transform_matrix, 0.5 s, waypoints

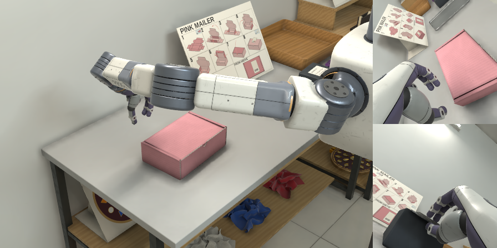R 325 -522 77, 97 0 -26, 26 0 97, 7, tips 15 34 124, 24 56 126, 6 56 125, -10 40 66, -22 39 60. L 616 256 173, 2 0 -100, -6 100 0, 40, tips 15 -19 124, 23 -74 125, 6 -74 125, -10 -40 67, -21 -39 60. Base. Camera -285 1171 967, 52 -66 -54, -78 -62 0
right matrix: 0.006 0.256 0.967 0.325 1.000 -0.003 -0.005 -0.522 0.002 0.967 -0.256 0.077; gripper: 0.007; thumb: 0.015 0.034 0.124; index: 0.024 0.056 0.126; middle: 0.006 0.056 0.125; ring: -0.010 0.040 0.066; little: -0.022 0.039 0.060
left matrix: -0.998 -0.058 0.017 0.616 -0.058 0.998 -0.003 0.256 -0.017 -0.004 -1.000 0.173; gripper: 0.040; thumb: 0.015 -0.019 0.124; index: 0.023 -0.074 0.125; middle: 0.006 -0.074 0.125; ring: -0.010 -0.040 0.067; little: -0.021 -0.039 0.060
base: 0.000 0.000 0.000

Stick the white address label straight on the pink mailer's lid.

right gripper: 0.000; thumb: 0.015 0.042 0.124; index: 0.024 0.052 0.125; middle: 0.006 0.051 0.125; ring: -0.010 0.040 0.067; little: -0.021 0.039 0.060
left thumb: 0.015 -0.019 0.125; middle: 0.007 -0.074 0.125
